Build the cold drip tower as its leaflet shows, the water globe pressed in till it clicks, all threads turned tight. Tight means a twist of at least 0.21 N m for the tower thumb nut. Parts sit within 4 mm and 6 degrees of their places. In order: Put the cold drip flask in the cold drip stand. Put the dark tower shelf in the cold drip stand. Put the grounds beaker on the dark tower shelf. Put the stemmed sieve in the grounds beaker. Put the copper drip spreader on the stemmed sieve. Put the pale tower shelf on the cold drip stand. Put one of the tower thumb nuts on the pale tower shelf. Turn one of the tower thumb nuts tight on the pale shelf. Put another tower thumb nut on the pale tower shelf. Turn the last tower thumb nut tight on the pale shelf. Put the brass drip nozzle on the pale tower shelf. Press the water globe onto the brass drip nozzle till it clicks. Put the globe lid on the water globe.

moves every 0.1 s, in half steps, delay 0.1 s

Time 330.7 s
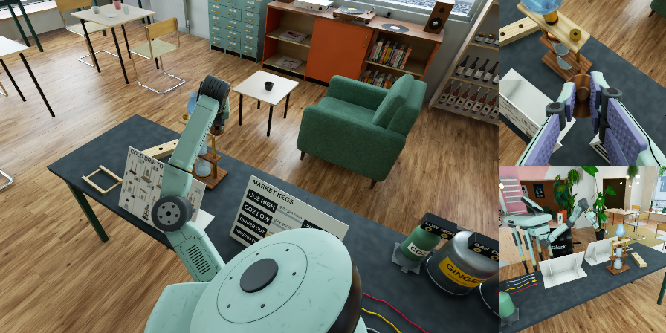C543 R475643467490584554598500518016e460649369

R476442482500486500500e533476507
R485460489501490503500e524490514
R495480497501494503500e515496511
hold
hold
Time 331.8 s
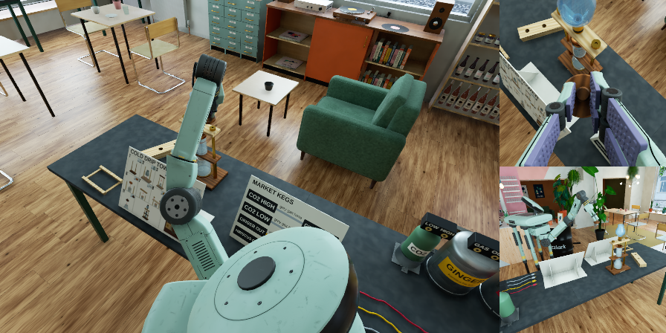C543 R470632466485584553596500527016e462646374

B519528488
B522532486
B525536485
B527539483
B529542482
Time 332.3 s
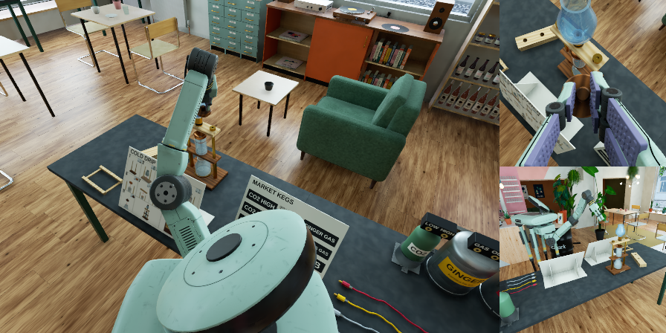C543 R464632478488584553597500522016e451646388

B530543481
B530544481
B530543481
B528541482
B527540483
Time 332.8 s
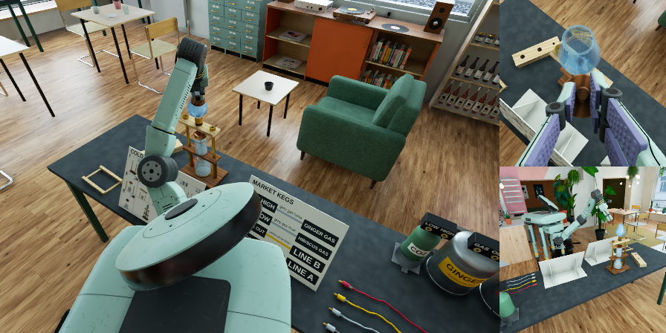C543 R456632497492584554599500516016e438646407

B526538483
B523534485
B521530487
B517525490
B513520492
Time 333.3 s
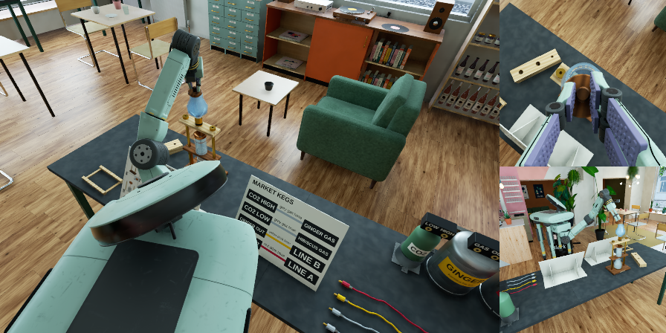C543 R451632512495584554599500510016e428646423

B509514494
B506508496
hold
hold
hold
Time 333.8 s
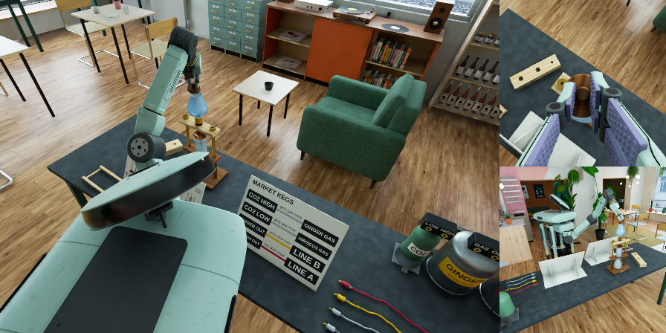C543 R450632517495584554600500509016e426646427

hold
hold
hold
hold
R506506501
R511512501
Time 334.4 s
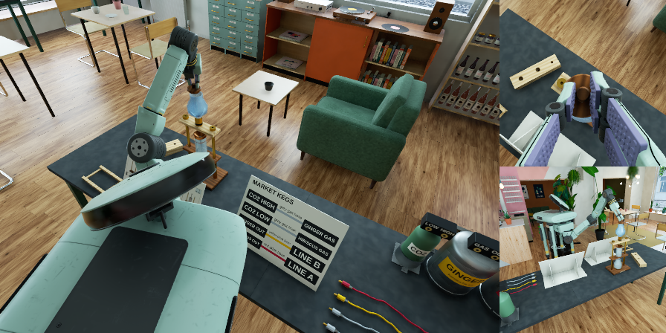C543 R450632516495584554600500509016e426646427

R509512500
R504510500
R500510500498500499500
R500512500
R500512500
